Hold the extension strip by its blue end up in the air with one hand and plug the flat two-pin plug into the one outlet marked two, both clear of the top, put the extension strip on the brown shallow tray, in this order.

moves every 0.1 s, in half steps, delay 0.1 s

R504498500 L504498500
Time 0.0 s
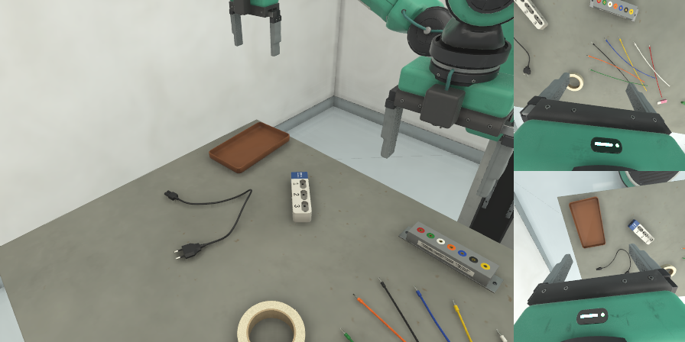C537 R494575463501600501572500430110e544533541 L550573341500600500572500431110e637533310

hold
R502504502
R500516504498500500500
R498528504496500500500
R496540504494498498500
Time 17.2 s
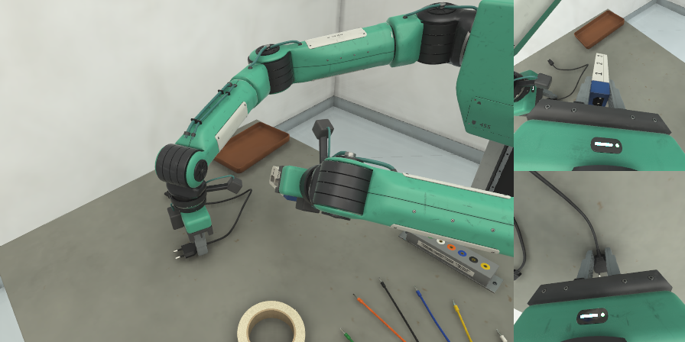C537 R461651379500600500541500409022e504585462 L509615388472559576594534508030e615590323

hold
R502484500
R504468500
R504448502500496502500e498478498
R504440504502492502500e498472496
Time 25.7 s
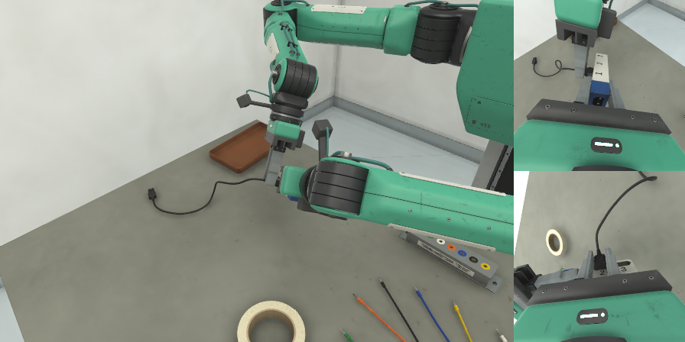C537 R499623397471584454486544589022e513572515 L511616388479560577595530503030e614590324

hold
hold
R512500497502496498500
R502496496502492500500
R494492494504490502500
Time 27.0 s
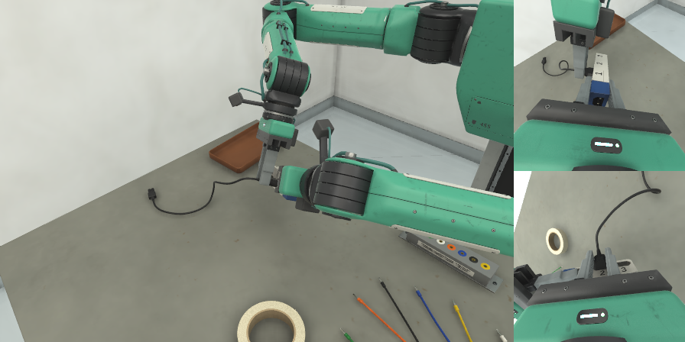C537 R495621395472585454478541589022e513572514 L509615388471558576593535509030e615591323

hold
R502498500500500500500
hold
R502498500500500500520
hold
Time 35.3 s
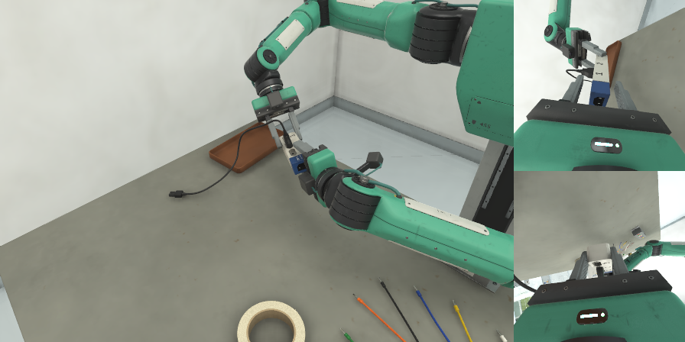C537 R513625435529565429596476517041e546574553 L517618413467520592525596488060e622623334

L521484443
R500496504500502502500 L527482435
R497498514500508504500 L531482436
R490500533502516504500 L534480448
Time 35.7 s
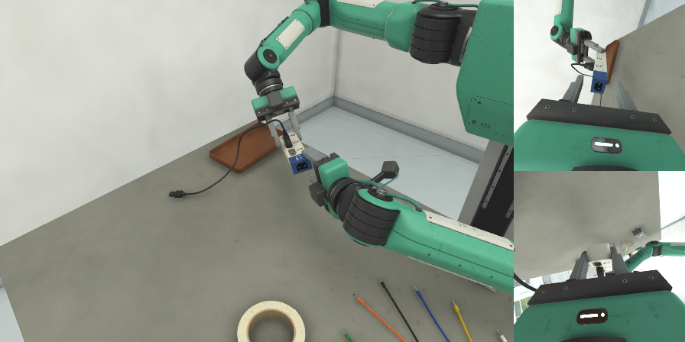C537 R512624436527565429596477516041e546574553 L521615401467520592525596488060e627623327

R480502551504524506500 L534480464
R473504563506530508500 L535482476
R471506569508532508500e562496531 L537482482
R469504572508534508500e561496529 L537482484
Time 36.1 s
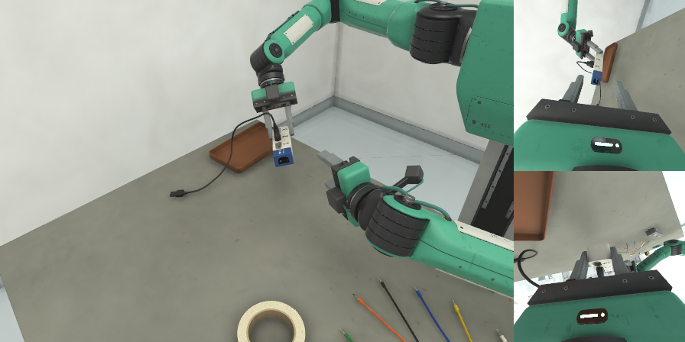C537 R507626447511569428598481497041e556573559 L528612394467520592525596488060e633622320

R469502572508536510500e559490523 L535484484
R470504574510534509500e555482521 L535484484
R470504576508534510500e551482516 L535482484
R470504574508536510500e551482516 L535482484
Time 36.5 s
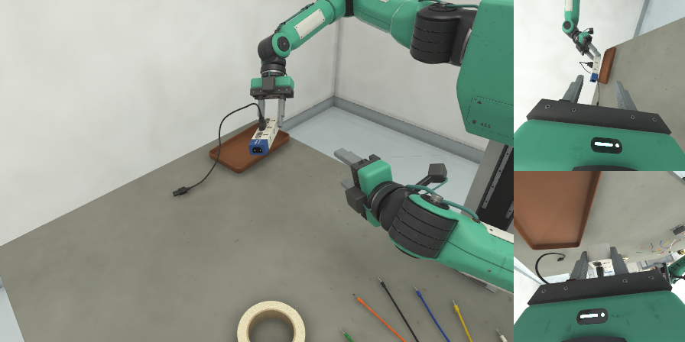C537 R500627463488574434595489471041e569571565 L535608391467520592525596488060e639623315

R470504576508536510500 L535484484
R471506569508532508500 L533484484
R477514563506528508500 L529486487
R484526547504522506500 L522490491
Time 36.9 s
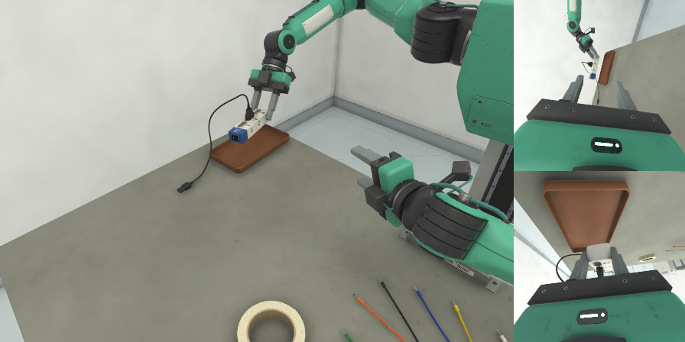C537 R493629478469576444585497448041e580566568 L542605387467520592525596488060e644622311

R491538526502512504500 L514492495
R497538512502506502500
R500530504
R502516500 L504498500
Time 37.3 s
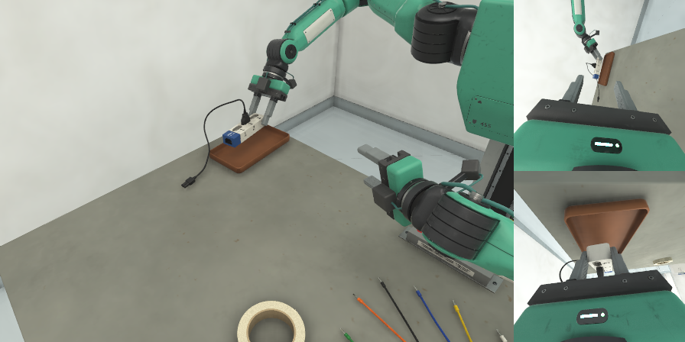C537 R491637484462577448580500441041e581564568 L544604386467520592525596488060e647622310

R504504498
hold
hold
hold
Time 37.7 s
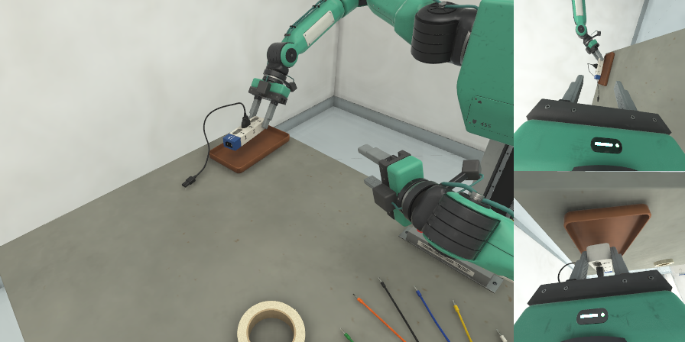C537 R491638484462577448580500441041e580564567 L544604386467520592525596488060e647622310

R502500500 L502498500
R504504500
R506506498
R506506498
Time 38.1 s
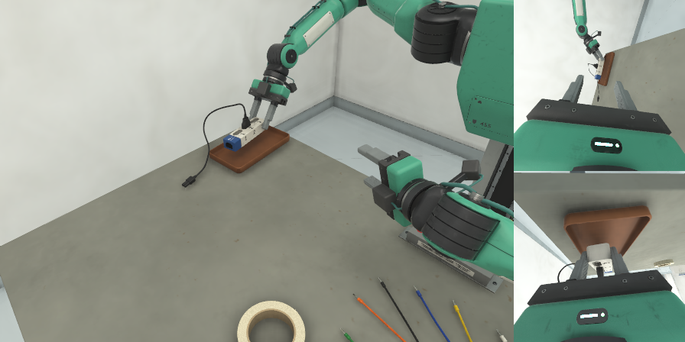C537 R491640484462577448580500441041e580564567 L544604386467520592525596488060e647622310

R506508498
R506508498500502500500
R506508498
R506508498e496504500
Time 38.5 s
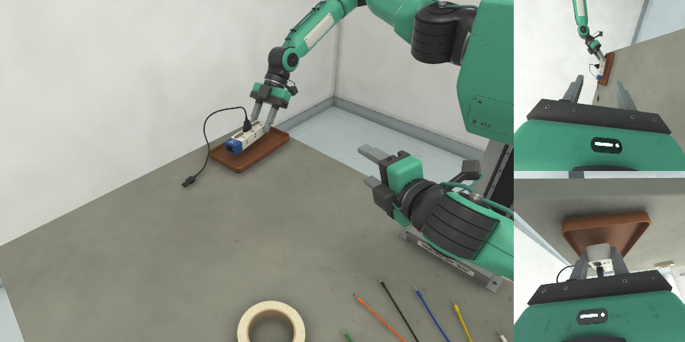C537 R492642483462577449580500440041e579564567 L544604386467520592525596488060e647622310

R506508498e500508502
R506506498
R506506498
R504506498500502502500
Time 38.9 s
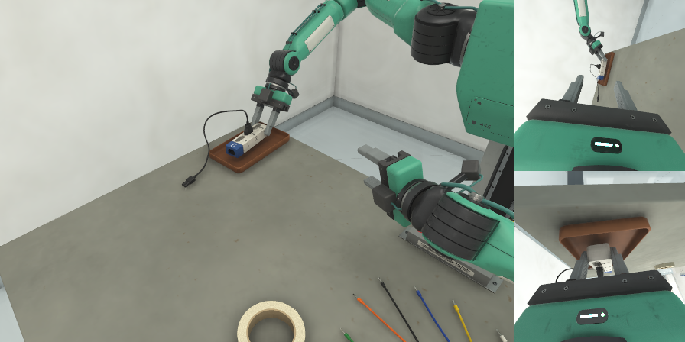C537 R493644482462577449580500440041e578564567 L544604386467520592525596488060e647622309

R502508500
R502510500
R502510500
R502508500
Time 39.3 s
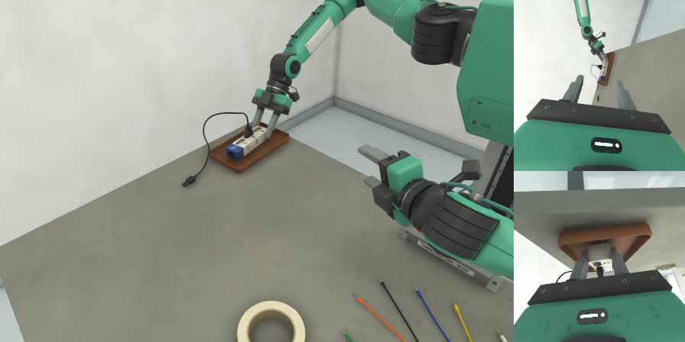C537 R493647482461577449579500439041e577564567 L544604386467520592525596488060e647622309

R502506500
R502498500
hold
R502498500
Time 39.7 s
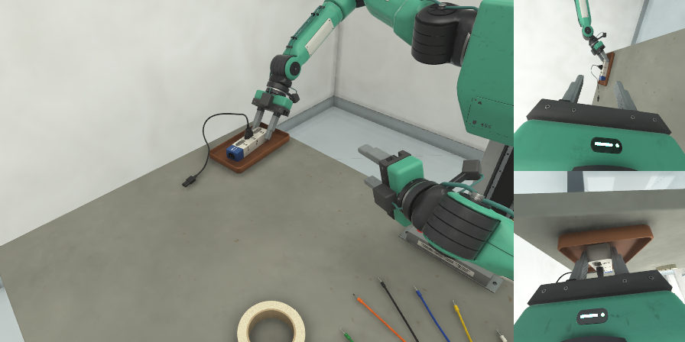C537 R493647482461577449579500439041e576564566 L544604386467520592525596488060e647622309

hold
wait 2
R504498500500500500519
hold
hold
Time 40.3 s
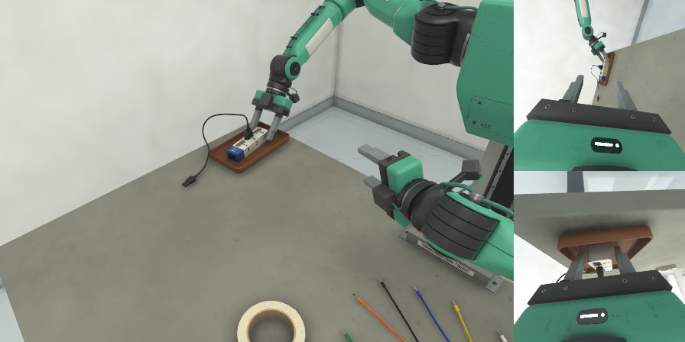C537 R493648482461577449579500439060e576564566 L544604386467520592525596488060e646622309

hold
R502496502
R506488508
R513476513
R523458525
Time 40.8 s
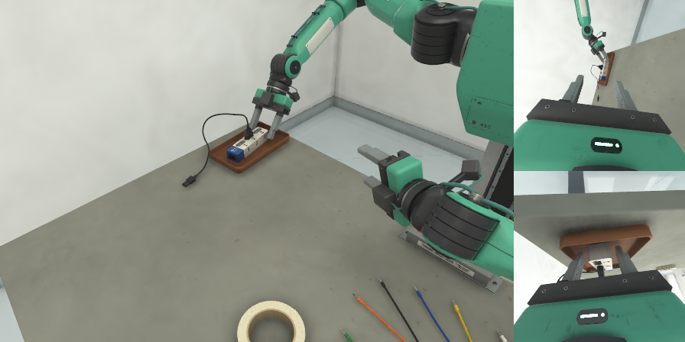C537 R493646483461577449579500439060e577564567 L544604386467520592525596488060e646622309

R532442536
R536432544
R536434542
R528450533
